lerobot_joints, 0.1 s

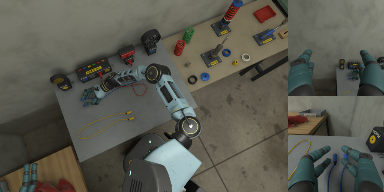R joints 86 28 -131 70 37 33 139, 589 -29 60, 30 87 -39, 95 -32 0, 25, tips 19 -21 131, 19 21 131, -19 21 131, -19 -21 131. L joints 95 118 -56 141 -68 29 -81, 410 284 508, 90 -43 -7, -43 -90 3, 112, tips 19 66 131, 19 -66 131, -19 -66 131, -19 66 131. Torso joints 689. Base. Camera 161 -68 1127, 17 -19 -97, -74 -67 0
{"right_j1.pos": 86.0, "right_j2.pos": 27.8, "right_j3.pos": -130.8, "right_j4.pos": 69.7, "right_j5.pos": 36.5, "right_j6.pos": 33.0, "right_j7.pos": 139.1, "right_grip.pos": 23, "right_thumb_x.pos": 18.6, "right_thumb_y.pos": -20.6, "right_thumb_z.pos": 131.3, "right_index_x.pos": 18.6, "right_index_y.pos": 20.8, "right_index_z.pos": 131.3, "right_middle_x.pos": -18.6, "right_middle_y.pos": 21.1, "right_middle_z.pos": 131.0, "right_ring_x.pos": -18.6, "right_ring_y.pos": -20.5, "right_ring_z.pos": 131.1, "left_j1.pos": 95.3, "left_j2.pos": 117.8, "left_j3.pos": -56.2, "left_j4.pos": 141.3, "left_j5.pos": -67.9, "left_j6.pos": 29.3, "left_j7.pos": -81.1, "left_grip.pos": 100, "left_thumb_x.pos": 18.6, "left_thumb_y.pos": 66.1, "left_thumb_z.pos": 131.0, "left_index_x.pos": 18.6, "left_index_y.pos": -66.2, "left_index_z.pos": 131.0, "left_middle_x.pos": -18.6, "left_middle_y.pos": -66.2, "left_middle_z.pos": 131.0, "left_ring_x.pos": -18.6, "left_ring_y.pos": 66.2, "left_ring_z.pos": 131.0, "t1.pos": 689.1, "forward.pos": 0.0, "left.pos": 0.0, "turn_left.pos": 0.0}

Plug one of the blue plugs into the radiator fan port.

{"right_j1.pos": 85.7, "right_j2.pos": 27.7, "right_j3.pos": -130.6, "right_j4.pos": 69.5, "right_j5.pos": 36.6, "right_j6.pos": 32.8, "right_j7.pos": 138.9, "right_grip.pos": 23, "right_thumb_x.pos": 18.6, "right_thumb_y.pos": -19.9, "right_thumb_z.pos": 131.1, "right_index_x.pos": 18.6, "right_index_y.pos": 21.0, "right_index_z.pos": 131.3, "right_middle_x.pos": -18.6, "right_middle_y.pos": 20.9, "right_middle_z.pos": 131.1, "right_ring_x.pos": -18.6, "right_ring_y.pos": -20.5, "right_ring_z.pos": 131.2, "left_j1.pos": 95.3, "left_j2.pos": 117.8, "left_j3.pos": -56.2, "left_j4.pos": 141.3, "left_j5.pos": -67.9, "left_j6.pos": 29.3, "left_j7.pos": -81.1, "left_grip.pos": 100, "left_thumb_x.pos": 18.6, "left_thumb_y.pos": 66.1, "left_thumb_z.pos": 131.0, "left_index_x.pos": 18.6, "left_index_y.pos": -66.2, "left_index_z.pos": 131.0, "left_middle_x.pos": -18.6, "left_middle_y.pos": -66.2, "left_middle_z.pos": 131.0, "left_ring_x.pos": -18.6, "left_ring_y.pos": 66.2, "left_ring_z.pos": 131.0, "t1.pos": 689.1, "forward.pos": 0.1, "left.pos": 0.0, "turn_left.pos": 0.0}
